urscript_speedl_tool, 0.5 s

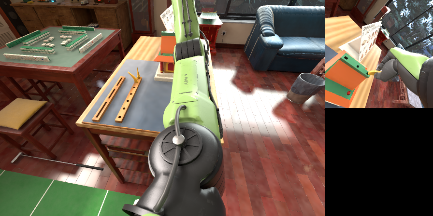R 103 186 726, 26 97 2, 20 -7 98, 0, tips 16 37 124, 16 55 126, 6 44 68, -10 42 60. Base. Head -70 46. Camera 472, -1 72 70, 100 1 0

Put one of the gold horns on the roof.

speedl(in_tool([0.008, 0.007, 0.010, -0.03, -0.11, -0.02]), a=5)
rq_move(255)
set_thumb([0.000, 0.000, 0.000])
set_index([0.000, 0.000, 0.000])
set_middle([0.000, 0.000, 0.000])
set_ring([0.000, 0.000, 0.000])
set_base([0.000, 0.000, 0.000])
set_head([0.00, 0.00])
